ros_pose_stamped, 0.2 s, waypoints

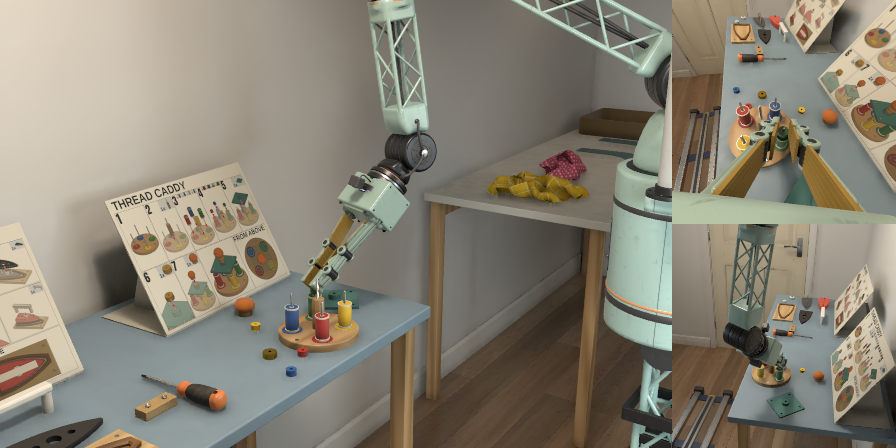R 587 487 102, 23 68 -70, 95 -32 0, 19. Base. Camera -423 1753 713, 58 -76 -29, -80 -60 -1
pose: {position: {x: 0.5870, y: 0.4867, z: 0.1021}, orientation: {x: -0.749, y: -0.538, z: -0.315, w: 0.225}}
gripper: {position: 0.0191}
base: {forward: 0.0000, left: 0.0000, turn_left: 0.000}

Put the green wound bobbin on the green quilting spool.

pose: {position: {x: 0.5870, y: 0.4867, z: 0.0951}, orientation: {x: -0.750, y: -0.537, z: -0.315, w: 0.225}}
gripper: {position: 0.0143}
base: {forward: 0.0000, left: 0.0001, turn_left: 0.000}
